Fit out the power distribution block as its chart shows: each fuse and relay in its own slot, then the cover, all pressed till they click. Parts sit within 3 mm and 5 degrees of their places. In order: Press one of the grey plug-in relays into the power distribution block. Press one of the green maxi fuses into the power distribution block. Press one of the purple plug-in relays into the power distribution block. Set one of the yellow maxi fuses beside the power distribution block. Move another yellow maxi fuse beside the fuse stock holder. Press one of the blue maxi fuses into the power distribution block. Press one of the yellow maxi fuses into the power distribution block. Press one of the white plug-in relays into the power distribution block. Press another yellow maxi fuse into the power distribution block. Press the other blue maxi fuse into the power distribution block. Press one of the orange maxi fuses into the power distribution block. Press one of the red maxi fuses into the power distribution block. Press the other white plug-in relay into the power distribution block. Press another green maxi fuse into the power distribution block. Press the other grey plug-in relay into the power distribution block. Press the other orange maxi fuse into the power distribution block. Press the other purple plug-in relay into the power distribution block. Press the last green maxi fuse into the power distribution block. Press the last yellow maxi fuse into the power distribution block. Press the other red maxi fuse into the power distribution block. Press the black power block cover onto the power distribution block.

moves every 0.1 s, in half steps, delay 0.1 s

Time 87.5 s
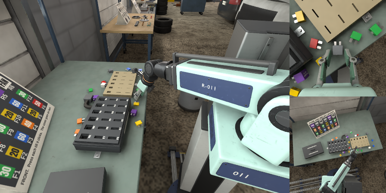C538 R490630413467591527564500577039e523572379

R500500500500500500480
R500500500
hold
hold
hold
hold
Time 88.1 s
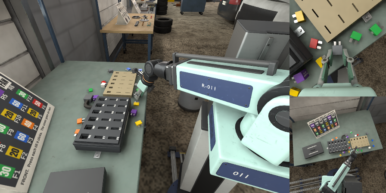C538 R490630413467591527564500577027e523572379

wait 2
R500478500
R497454497498502501500
R489422484488508503500
R476404467474516505500
R452408439450528508500
R430424413428538510500
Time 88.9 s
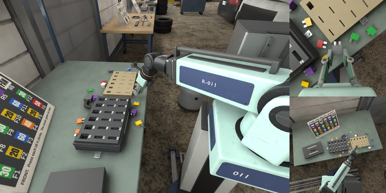C538 R488617410467592521568507573027e521560379

R415446395412544506500
R408462384402546500500
R404474379400544490500
R401480376398540483500
R399486375399534474500
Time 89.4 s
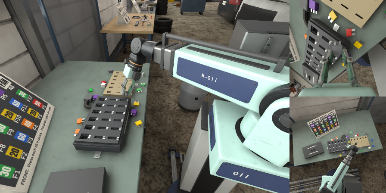C538 R471608389466591475585541533027e505556385

R399488375401528465500
R398492373403520458500
R399494375406512451500
R402498380416504451500
R412502394428498451500
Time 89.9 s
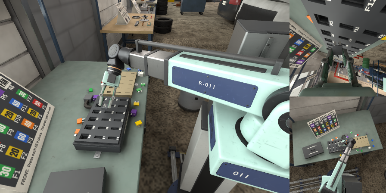C538 R450606363479565427597524494027e478568389

R434512419448496461500
R456520446465496472500
R477520471
hold
hold
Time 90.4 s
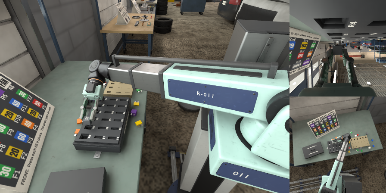C538 R439608350493543410600500492027e463579387

R498502499498500501500
hold
hold
hold
hold
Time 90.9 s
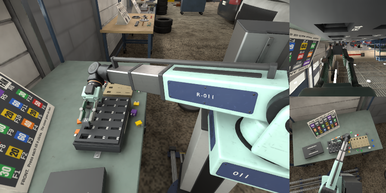C538 R439609349493542410600500492027e463580387

hold
R501504502
R501510502
R501516502
R501520502
R500522500
R500526500
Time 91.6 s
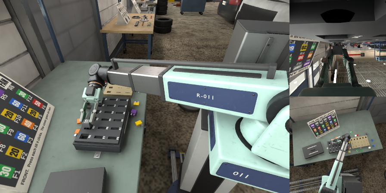C538 R439612350493542410600500492027e463582387

R500530500502500499500
R499534498506500498500
R499534498
R497534497
R498528499508498498500
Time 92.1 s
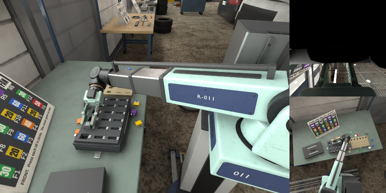C538 R439615350493542409600501492027e463585388

hold
hold
R499526498508500498500
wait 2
R498510499503500497500
R498500501501500498512
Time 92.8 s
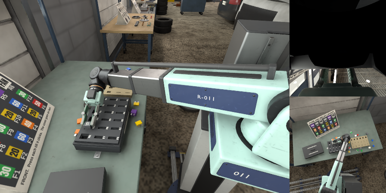C538 R439615350493542410600501493027e463585388

R498498501
hold
hold
R502494499
R500478500
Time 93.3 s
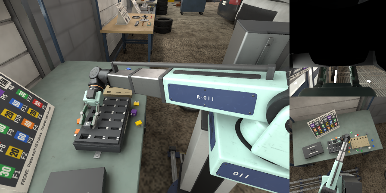C538 R439615350493542410600500493039e463585387

R503458503
R512444520508504500500
R526440541519506501500
R545452573535510501500
R564468603550514501500
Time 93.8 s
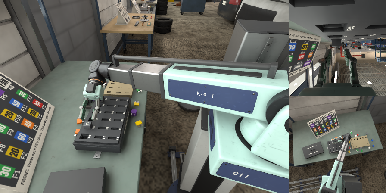C538 R441606354491548413600501491039e468572390

R576486624562516499500
R583496635568516500500
R587502640572512499500
R587506642574508498500
R587508642574504498500
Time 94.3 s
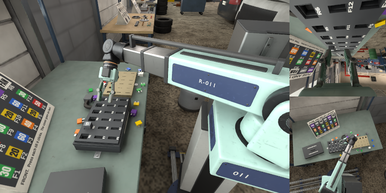C538 R457603379484580442598507482039e486555395

R585508640576502496500
R585510640575500494500
R585512640576496491500
R585516640576494489500
R585520640575490487500
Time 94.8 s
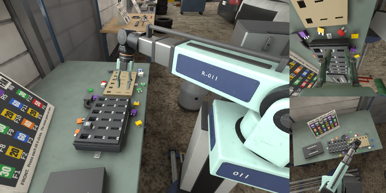C538 R474605407486598489598512487039e500550395

R583524641574488484500
R582532637572486482500
R575542627566484482500
R565550608555484483500
R546554576540488487500
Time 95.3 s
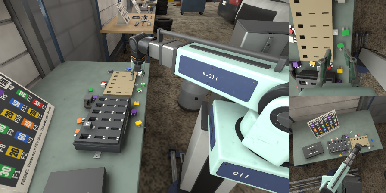C538 R490612435495593535600505500039e509558395

R527552544525492491500
R510538520
hold
R501510502
hold
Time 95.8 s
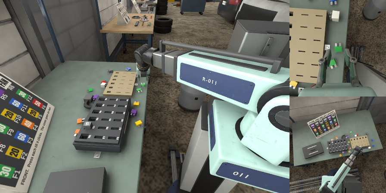C538 R495619442498588548600500505039e511566395

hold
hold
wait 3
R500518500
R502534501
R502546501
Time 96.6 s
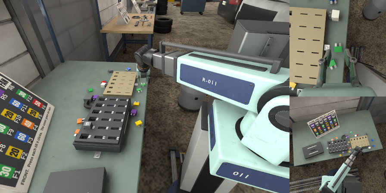C538 R495622442498588548600500505039e511568395

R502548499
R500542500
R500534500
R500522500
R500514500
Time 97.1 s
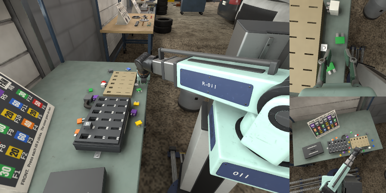C538 R495630443498588548600500505039e511575396

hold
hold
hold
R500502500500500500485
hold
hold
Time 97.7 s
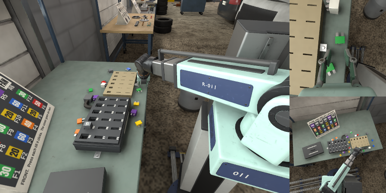C538 R495630442498587548600500505029e511575396

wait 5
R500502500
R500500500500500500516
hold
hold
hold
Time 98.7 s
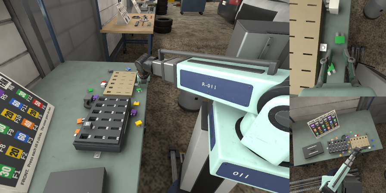C538 R495630442498587548600500505040e511575396

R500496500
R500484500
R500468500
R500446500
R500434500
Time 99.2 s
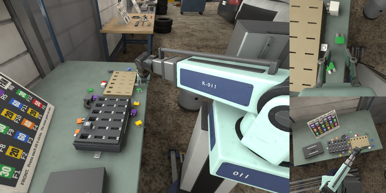C538 R495626442498587548600500505040e511571395

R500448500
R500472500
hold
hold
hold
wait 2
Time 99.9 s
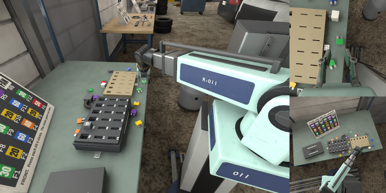C538 R495619442498587548600500505040e512566395

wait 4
R485490500498490499500
R466480497493478496500
R429476493487456491500
R397478487482436488500
R369484484480416487500
R354488482478404489500
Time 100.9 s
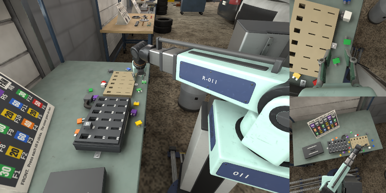C538 R484616441491591541595496530040e503561400

R348494482482398495500
R345496481483394498500
R345500481487392506500
R345502481491392511500
R345504481496392516500
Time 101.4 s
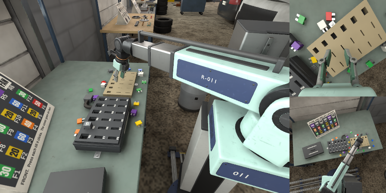C538 R453615437473595516552500586040e483559411

R348506482500392521500
R356512482501398525500
R371516484503410526500
R401522488503432524500
R433526492503454518500
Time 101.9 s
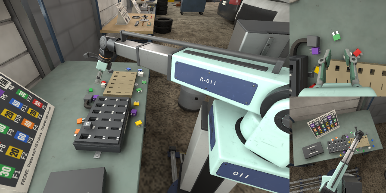C538 R424617434458590491484502599040e464564422

R463520496501474512500
R483512498502488506500
hold
R500502500
hold
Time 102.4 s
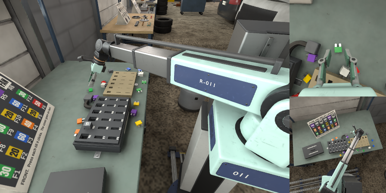C538 R418620433454587485469500595040e461567424

hold
R500500500
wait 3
R499516502500498500500
R499534502500496500500
R499546502
R499548502500496500500
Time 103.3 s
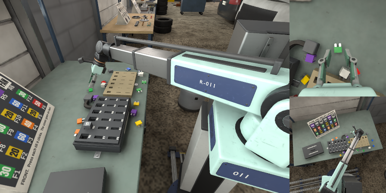C538 R417624433454587484467500595040e461571425

R501542502
R501534502
R500522500
R500514500
hold
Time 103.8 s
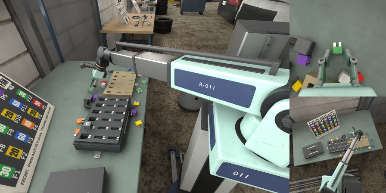C538 R417630433454587484466500594040e461577425

hold
R500504500500500500486
hold
hold
hold
hold
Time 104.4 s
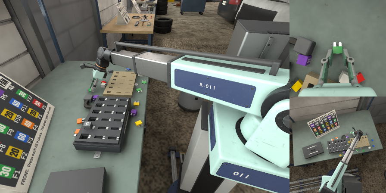C538 R418630433454587484466500594028e461577425

hold
R500504500499500498496
hold
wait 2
R501486498499502498500
R504464493495504497500
